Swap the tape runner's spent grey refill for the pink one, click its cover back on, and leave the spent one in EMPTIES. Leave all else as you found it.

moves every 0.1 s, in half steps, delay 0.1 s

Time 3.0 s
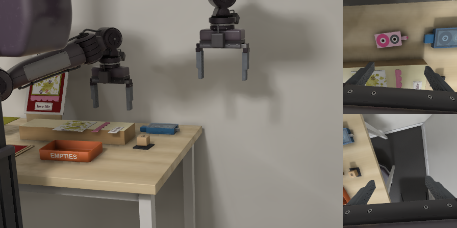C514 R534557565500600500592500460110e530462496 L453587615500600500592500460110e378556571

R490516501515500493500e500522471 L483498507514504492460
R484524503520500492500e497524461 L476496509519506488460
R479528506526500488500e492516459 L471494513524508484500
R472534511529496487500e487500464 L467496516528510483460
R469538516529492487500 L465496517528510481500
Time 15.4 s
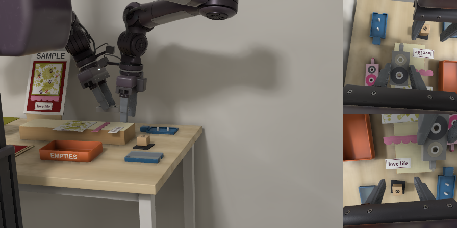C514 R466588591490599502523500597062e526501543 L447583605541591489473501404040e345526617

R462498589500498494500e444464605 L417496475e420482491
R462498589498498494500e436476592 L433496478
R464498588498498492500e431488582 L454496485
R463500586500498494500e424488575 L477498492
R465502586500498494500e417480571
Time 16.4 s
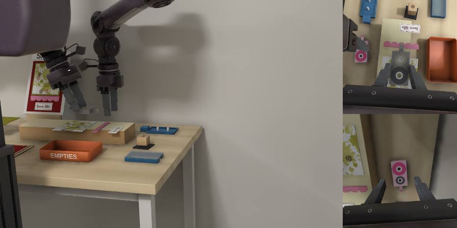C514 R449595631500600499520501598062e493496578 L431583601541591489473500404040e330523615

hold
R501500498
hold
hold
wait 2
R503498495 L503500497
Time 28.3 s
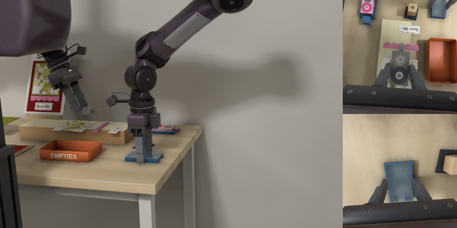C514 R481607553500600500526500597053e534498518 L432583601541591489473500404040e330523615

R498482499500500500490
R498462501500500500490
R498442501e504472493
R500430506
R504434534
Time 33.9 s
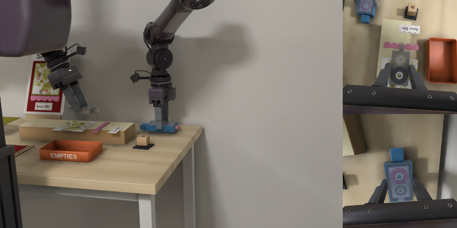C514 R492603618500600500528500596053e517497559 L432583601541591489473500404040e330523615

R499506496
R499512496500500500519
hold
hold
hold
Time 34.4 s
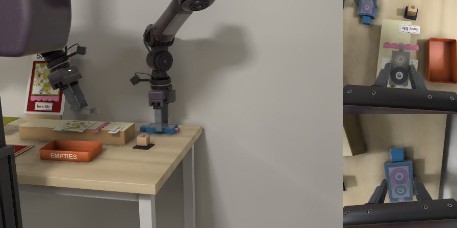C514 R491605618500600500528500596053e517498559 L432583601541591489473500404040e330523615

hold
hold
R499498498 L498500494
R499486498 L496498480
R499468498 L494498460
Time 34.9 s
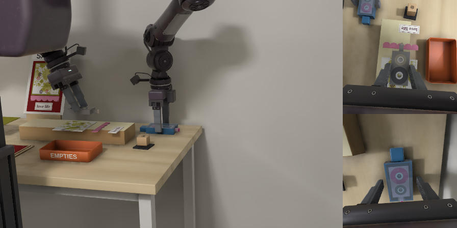C514 R491604618500600500528500596072e517498559 L431583600541591489473500404040e330523615

R499454498e504474501 L491500434
R499444498 L489500414500498500500
R499438496 L486498406
R499438496 L486500404
R498448499 L487514410
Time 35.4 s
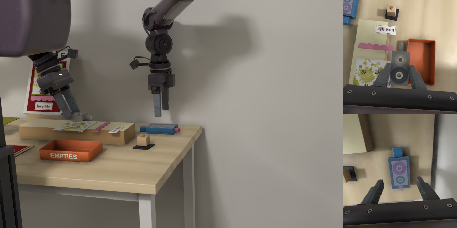C514 R492590618500600500528500596072e519491557 L428583580541591489474500403040e331527612

R500462500 L489526422500498500500
R500478500 L491534448
L495536476
R498500499 L498524492
L499508498
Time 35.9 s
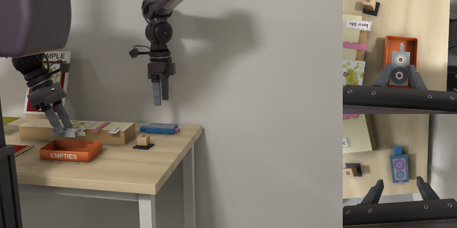C514 R492583618500600500528500596072e520487556 L426591565541591489475500403040e330535606

hold
hold
hold
L501518498
L503538495
L501546496e489502491
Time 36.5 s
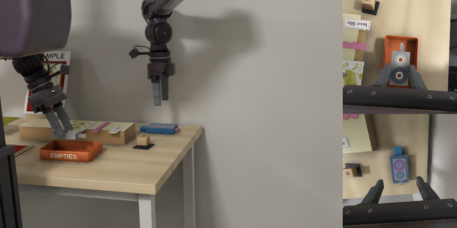C514 R492584618500600500528500596072e520487556 L427593565541591490475500403040e329535605

L500546500e488498493
L498536501
L498524499500500500513
L499512498
hold
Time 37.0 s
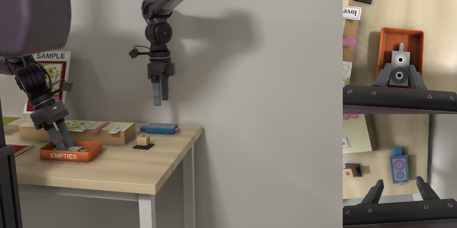C514 R492584618500600500528500596072e520487556 L427603565541591489475500403040e327536603

hold
hold
hold
L499496498
L499482498
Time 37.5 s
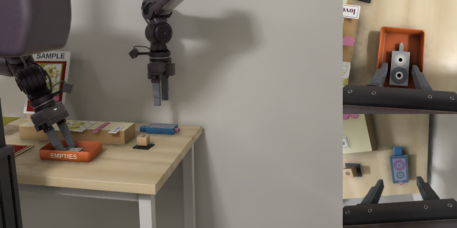C514 R492584618500600500528500596072e520487556 L427604565541591489475500403053e327536603

L499464498
L499450498
L499438498
L499428498
L499426498e543488533
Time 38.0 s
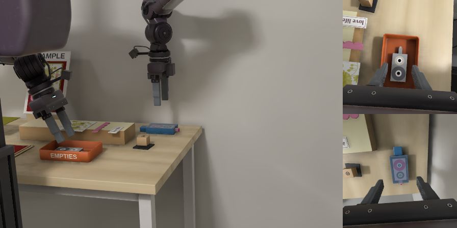C514 R492584618500600500528500596072e520487556 L427593565541591489475500403053e330535605

L500438500e544476543
L498456499e537470541
L498478499e522480525
hold
hold
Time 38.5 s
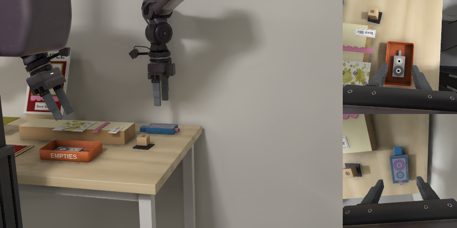C514 R492584618500600500528500596072e520487556 L427579565541591490475500403053e339530613

hold
hold
hold
hold
hold
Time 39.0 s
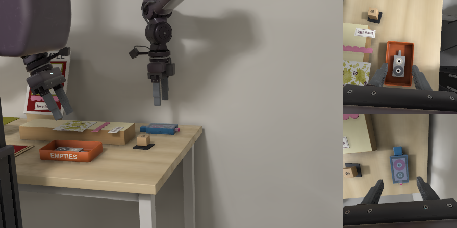C514 R492584618500600500528500596072e520487556 L427579565541591489475500403053e339530613

hold
hold
hold
hold
hold
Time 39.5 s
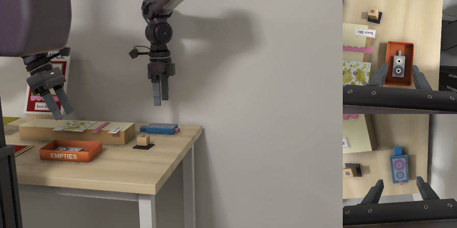C514 R492584618500600500528500596072e520487556 L427579565541591489475500403053e339530613

done
